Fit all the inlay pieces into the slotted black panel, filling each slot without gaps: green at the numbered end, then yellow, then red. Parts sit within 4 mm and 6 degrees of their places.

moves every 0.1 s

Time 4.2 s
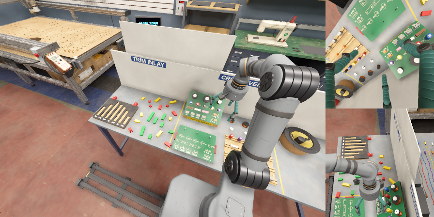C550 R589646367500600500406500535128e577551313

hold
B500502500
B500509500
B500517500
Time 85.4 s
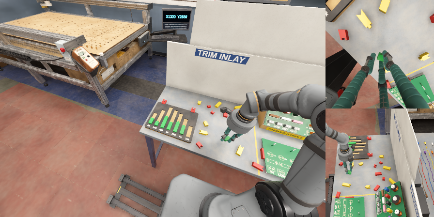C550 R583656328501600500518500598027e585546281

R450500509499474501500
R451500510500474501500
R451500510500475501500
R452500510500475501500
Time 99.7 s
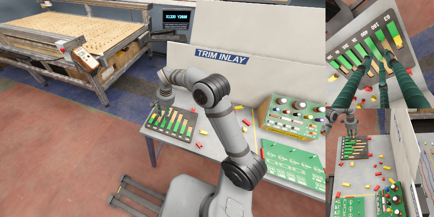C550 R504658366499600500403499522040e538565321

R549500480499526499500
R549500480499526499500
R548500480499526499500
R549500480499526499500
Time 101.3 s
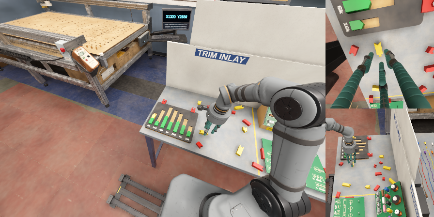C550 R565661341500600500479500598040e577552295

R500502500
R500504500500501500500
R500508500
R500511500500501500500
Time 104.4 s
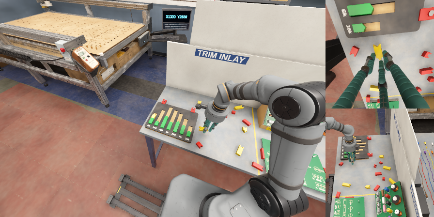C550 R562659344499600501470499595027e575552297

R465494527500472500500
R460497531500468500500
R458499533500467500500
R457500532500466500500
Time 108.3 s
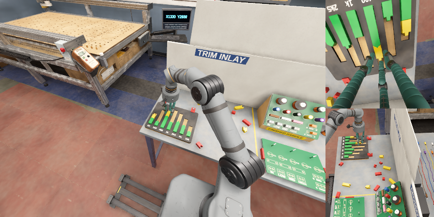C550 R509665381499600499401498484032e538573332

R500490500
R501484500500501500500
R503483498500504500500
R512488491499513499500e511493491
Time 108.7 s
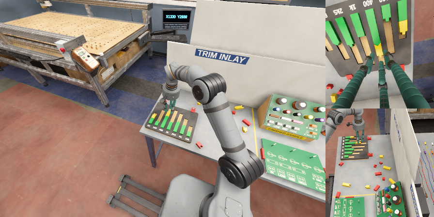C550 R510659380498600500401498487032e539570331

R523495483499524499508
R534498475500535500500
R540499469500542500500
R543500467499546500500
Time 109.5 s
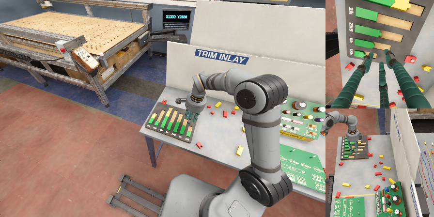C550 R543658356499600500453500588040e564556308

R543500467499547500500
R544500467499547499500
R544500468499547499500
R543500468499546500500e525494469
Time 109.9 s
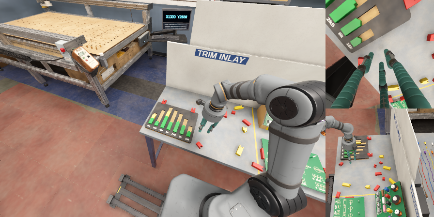C550 R562658341500600500523500597040e576551294

R544500467499546500500
R544500466499547499500
R543500467499547499500
R543500468499546499500
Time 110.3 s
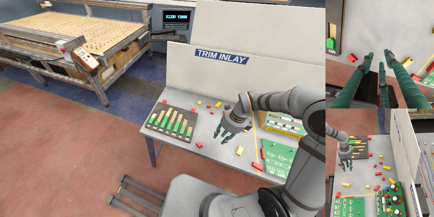C550 R581658327500600500581500558040e585548280

R543500468500545499500
R539502471500541499500
R533504475500536499500
R524506483499526499500
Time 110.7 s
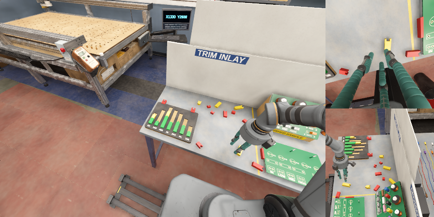C550 R599659314500600501600500499040e592546269

R515507489499515500500
R507505495500507500500
R502502498
R500500500500500499500
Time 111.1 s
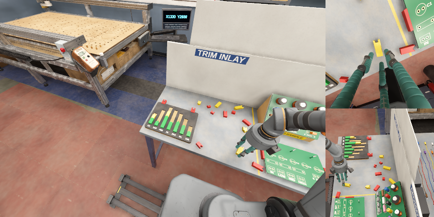C550 R603661311500600500599500484040e594546268

hold
hold
hold
R499502501
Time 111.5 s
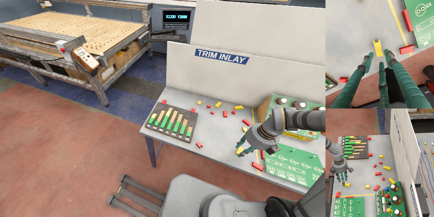C550 R603661311501600500599499484040e593546268

R499504502499501500500
R500508501
R501511501
R500511500
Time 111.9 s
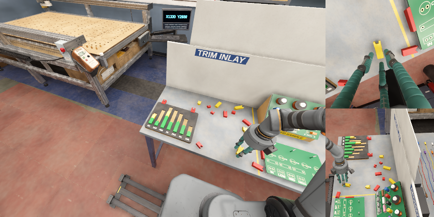C550 R603665312501600499599499483040e594548272

R500509500
R500505500
R500502500
R500501500
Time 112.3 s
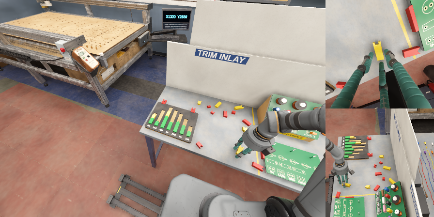C550 R603667311501600499599499483040e594548274

hold
hold
R500500500500500500484
hold
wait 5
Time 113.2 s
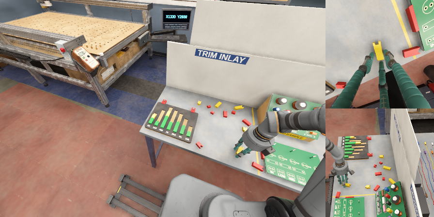C550 R603667311501600499599499483032e594549274

hold
hold
R500497500
R500493500
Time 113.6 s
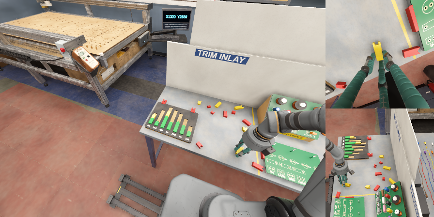C550 R603667311501600499599499483027e594548273

R500488500
R500484500
R500487500
R500492500
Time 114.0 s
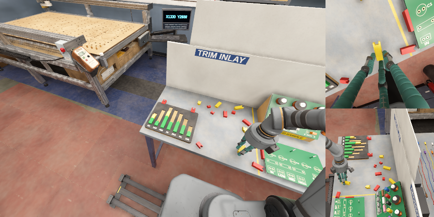C550 R603661312501600500599499483027e593546269

hold
hold
hold
R497498501500496500500
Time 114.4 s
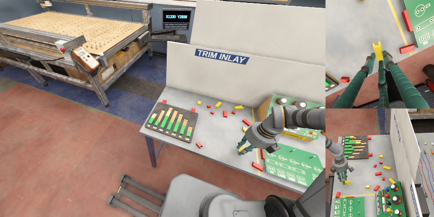C550 R603660312501600499599499483027e593546269

R494496504500491500500
R486494510500478500500
R478493516500466500500
R472495521500457500500
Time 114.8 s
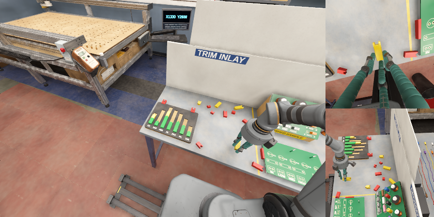C550 R597658316501600500599499515027e591546271

R469498523500453500500
R469499526500451500500
R469500527500451501500
R468500529500451501500
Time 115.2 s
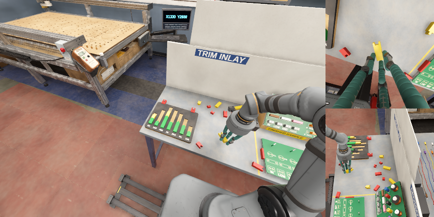C550 R583657327501600500563499578027e585547280

R468500531500451501500e487509525
R467500532500450501500
R466500532501450501500
R464500533501451501500
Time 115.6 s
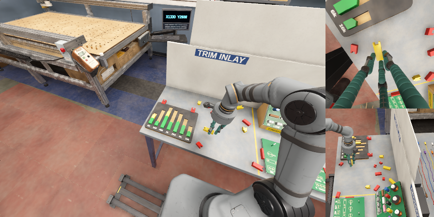C550 R568657341500600500491500600027e578551292

R462500534501451500500
R461500534501450500500
R460500534500450501500
R458500533500451501500
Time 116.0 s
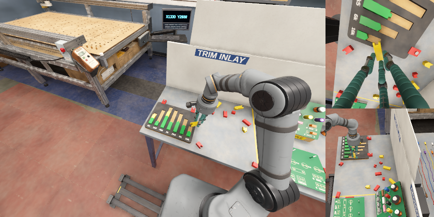C550 R551657356500600499425500566027e568555307

R458500532501452500500
R460500529501455500500
R463500525501460501500
R472502519501469501500
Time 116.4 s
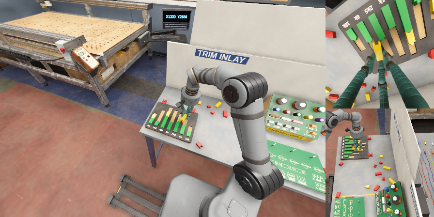C550 R533657368500600499400500504027e556561319

R482504512501479500500
R491506506501489500500
R497506502
R499504500500499501500
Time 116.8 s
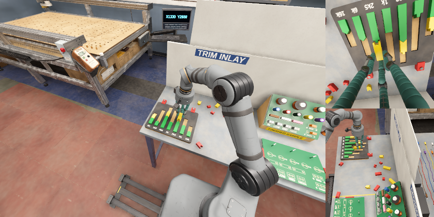C550 R528660372500600500401500484027e552564322

R500502500
hold
R500500500
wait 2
R500500500
R500501500
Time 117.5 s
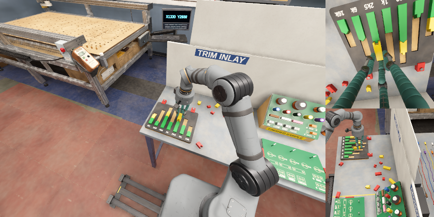C550 R528660372499600500401499483027e552564322

R500504500
R500506500
R500507500
R500508500
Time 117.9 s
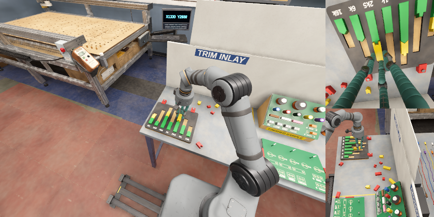C550 R528663372499600499401499483027e552565323

R500508500
R500506500
R500504500
R500502499
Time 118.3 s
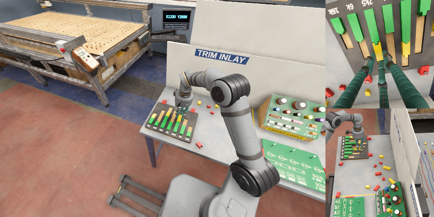C550 R528665372499600500401499484027e551566324

R500501498
hold
hold
hold
R499501500500499500510
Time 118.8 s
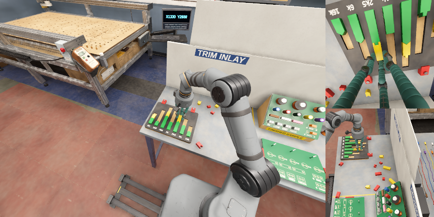C550 R528665371499600500401499483027e552566323

R499501500500499500505
hold
R500500499
hold
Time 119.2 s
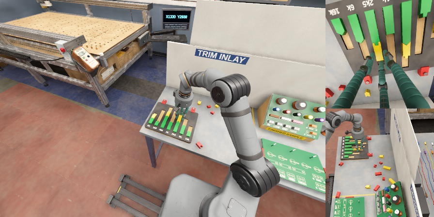C550 R527665371499600500402499483032e551566323

hold
hold
R500496501
R500491501
R501485500500501500500
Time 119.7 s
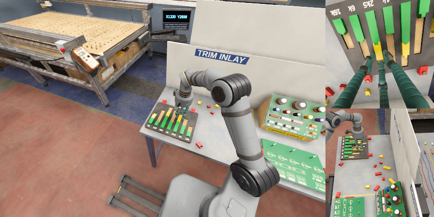C550 R527664371499600500402499483032e552565323

R504483499500504500500
R514488496500513500500e511496493
R526495493499523500508
R539499490499535500500
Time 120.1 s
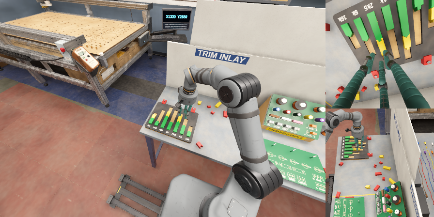C550 R534658370499600499400499502032e557563320

R547500488500543500500
R551500486500547499500
R552499486499548499500
R552500487499548500500
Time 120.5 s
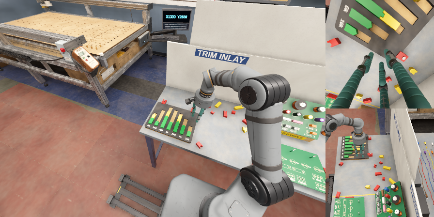C550 R555658364499600500425500566040e569559313

R552500487500548500500
R552500486500548499500
R552500486500548499500
R552500487500548499500e527500486
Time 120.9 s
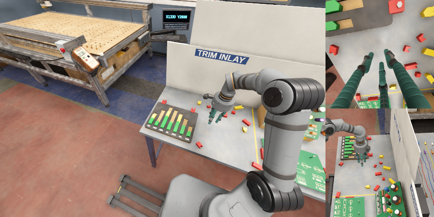C550 R579658358500600500489500599040e582556306

R552500487500547500500
R552500486500547500500
R552500486500548499500
R551500487500548499500
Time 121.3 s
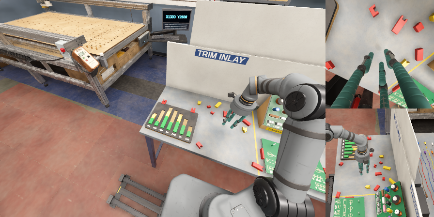C550 R602659352500600500559500581040e594557300

R550500487500546499500
R545502488500541499500
R539505490500536500500
R527506494500526500500
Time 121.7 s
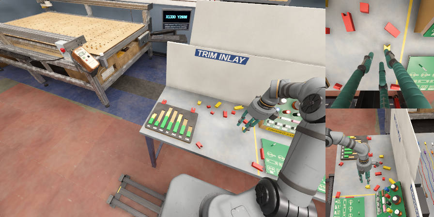C550 R622660347500600500595500530040e603558298

R517506496500515499500
R508504498500507499500
R502502499500502499500
hold
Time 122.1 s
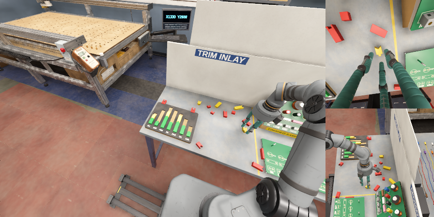C550 R626661346500600500599500515040e606559298

hold
hold
R499502500
R499504500
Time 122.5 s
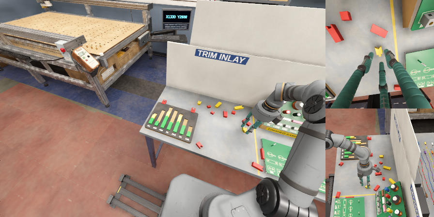C550 R626662346501600500599499515040e606559298

R499507500
R500510500500500499500
R500511500
R500509500
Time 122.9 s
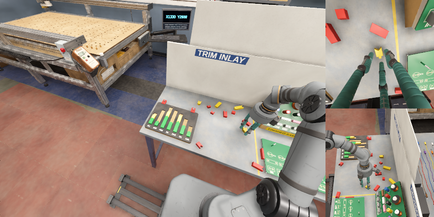C550 R626666346502600500599498515040e606560299

R500506500
R500503500
hold
hold
R500500500500501500484
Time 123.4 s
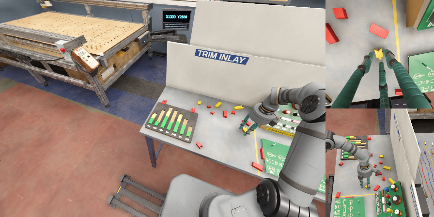C550 R626667346502600500599498515040e606561300

hold
hold
hold
hold
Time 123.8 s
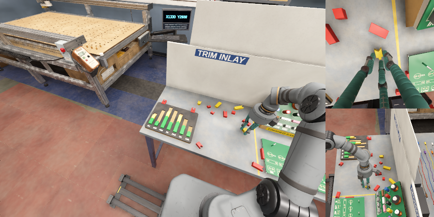C550 R626667346502600500599498515027e606561300

hold
R500499500
R500497500
R500494500
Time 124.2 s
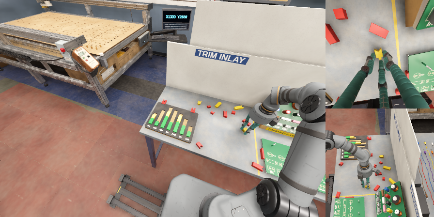C550 R626667346502600500599498515027e606561300

R500488500
R500484500
R500487500
R500492500
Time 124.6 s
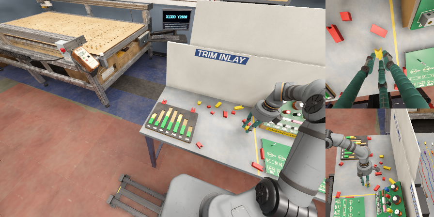C550 R626661346502600501599498515027e605559298

R500497500
R500499500
hold
hold
R497498500500496500500
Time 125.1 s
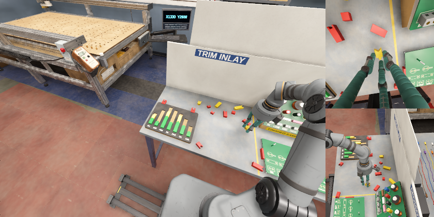C550 R626660346502600500599498515027e605558297

R491496501500490500500e496500496
R479494502500478500500
R468492502500465501500
R459494503500457501500
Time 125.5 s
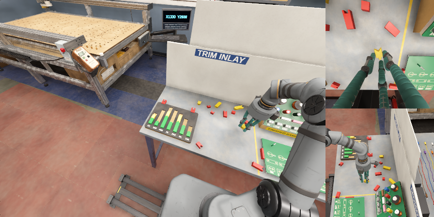C550 R618658347501600501589498546027e600556296

R455498505499452500500
R454500507499451500500
R453500508499451501500
R452500508500450501500
